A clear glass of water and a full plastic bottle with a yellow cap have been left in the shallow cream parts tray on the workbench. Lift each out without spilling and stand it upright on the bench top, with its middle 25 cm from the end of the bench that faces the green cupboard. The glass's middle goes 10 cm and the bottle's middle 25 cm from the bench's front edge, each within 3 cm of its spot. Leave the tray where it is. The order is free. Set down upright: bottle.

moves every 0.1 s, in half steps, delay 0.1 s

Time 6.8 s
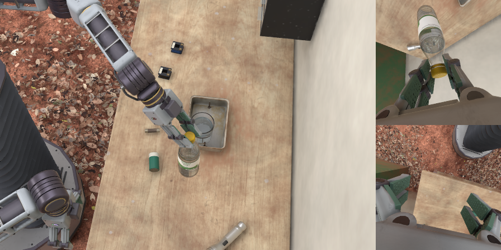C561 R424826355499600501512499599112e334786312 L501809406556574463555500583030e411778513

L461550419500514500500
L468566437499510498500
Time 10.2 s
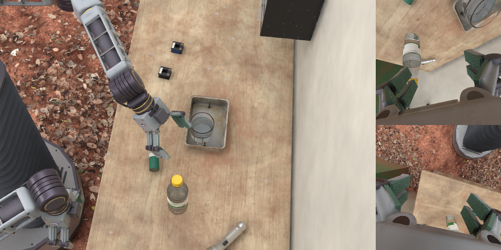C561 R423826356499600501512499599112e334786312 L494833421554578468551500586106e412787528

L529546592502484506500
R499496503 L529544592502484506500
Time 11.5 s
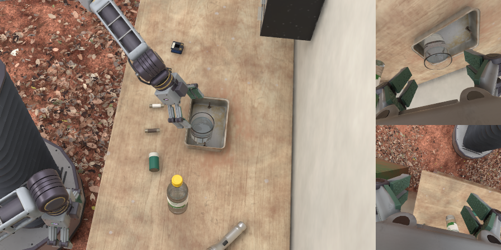C561 R423826356499600501512499599112e334786312 L505850453554582479536500593106e410793544

L499496503
hold
L499496503
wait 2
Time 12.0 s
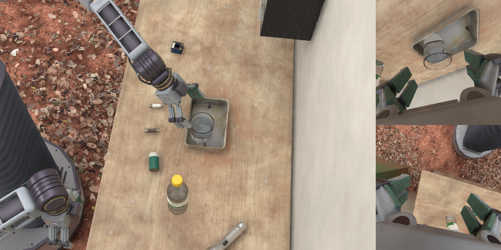C561 R423826356499600501512499599112e334786312 L505850453554582479536500593106e410793543

L506516498
L515538494
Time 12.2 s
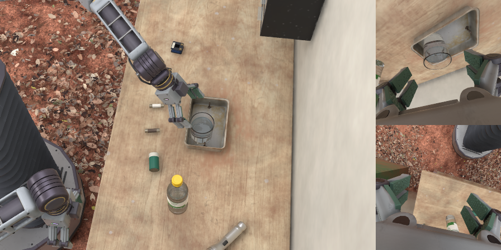C561 R423826356499600501512499599112e334786312 L506851453554582479536500593106e410794543

L526558489
L534562488
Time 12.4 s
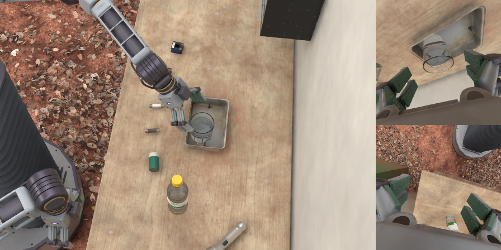C561 R423826356499600501512500599112e334786312 L509857451553582479536500593106e410796538

L528550490
L517532495499500498466
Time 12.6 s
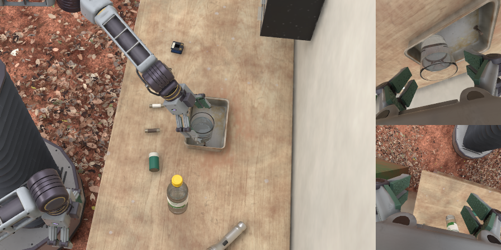C561 R424826356499600501512499599112e334786312 L512864450553582479536500593106e411800533

L509512500
L503504501
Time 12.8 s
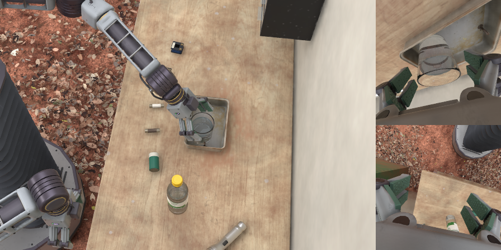C561 R424826356499600501512499599112e334786312 L514866449554582479536500593098e411801531

hold
L496498502500500500500
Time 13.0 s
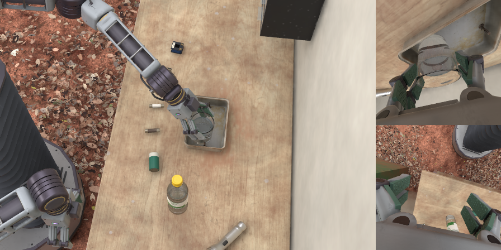C561 R423826356499600501512500599112e334786312 L514866449554582479536500593076e411801531

hold
hold
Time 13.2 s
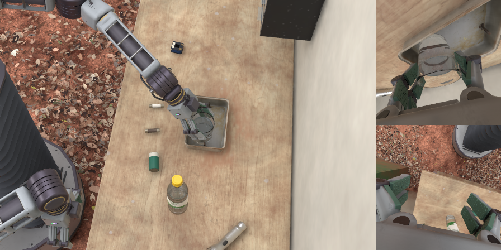C561 R423826356499600501512499599112e334786312 L514866449554582479536500593076e411801531

L497498503500500500494
hold
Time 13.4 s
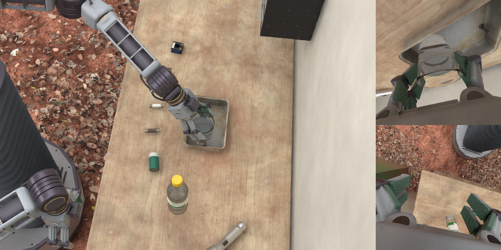C561 R423826356499600501512499599112e334786312 L514866449554582479536500593076e411801531

hold
L497484503
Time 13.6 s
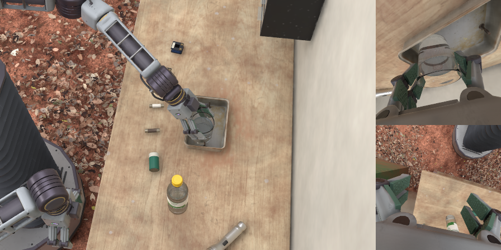C561 R423826356499600501512499599112e334786312 L514866449554582479536500593076e411801531

L497466503
L498440501
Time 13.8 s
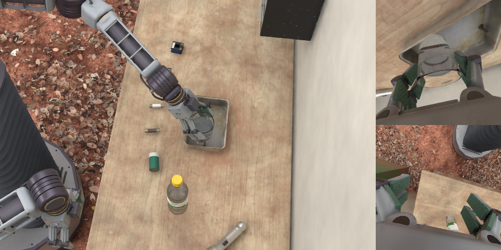C561 R424826356499600501512499599112e334786312 L514864449553582479536500593076e411800532

L497424499
L496426502
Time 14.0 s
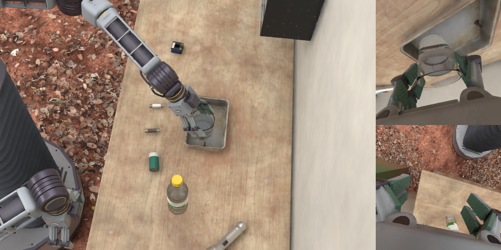C561 R424826356499600501512499599112e334786312 L514857449554582479536500593076e411797533

L494444502
L496468502
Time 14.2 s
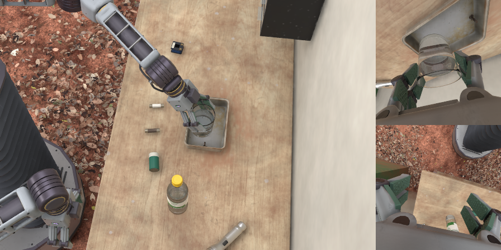C561 R423826356499600501512499599112e334785312 L514851449553582479536500593076e411794533

hold
hold
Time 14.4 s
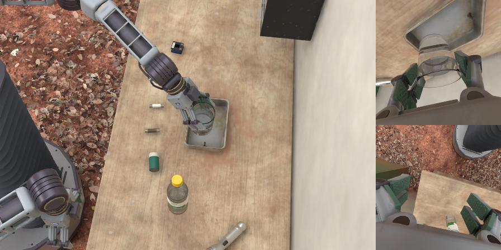C561 R423826356499600501512499599112e334786312 L514850449553582479536500593076e411794533

hold
L483494490
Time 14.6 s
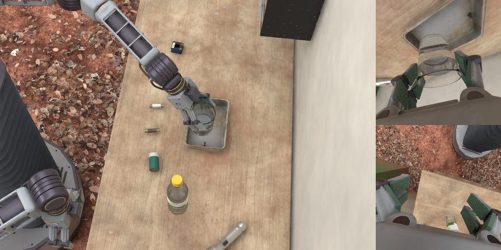C561 R424826356499600501512499599112e334786312 L514850449553582479536500593076e411794533

L467494475500502500500
L446492451500508500500
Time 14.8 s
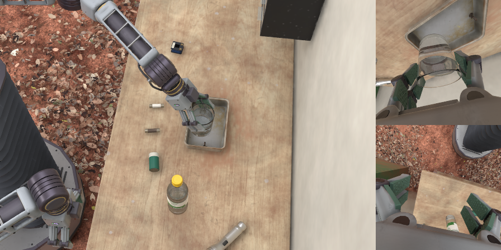C561 R424826356499600501512500599112e334786312 L512850447553582479536500593076e411794533

L430492434500512500500e501512487
L421494423500516500500e500508485
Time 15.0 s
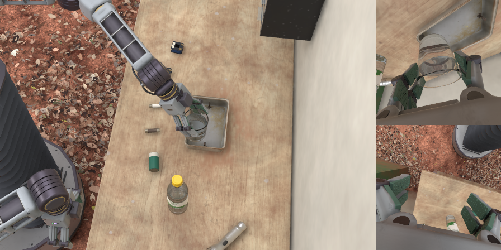C561 R423826356499600501512499599112e334785312 L504850439553582477540500591076e411794533

L418498422500518500500e503506477
L418496422500520500500e501502478
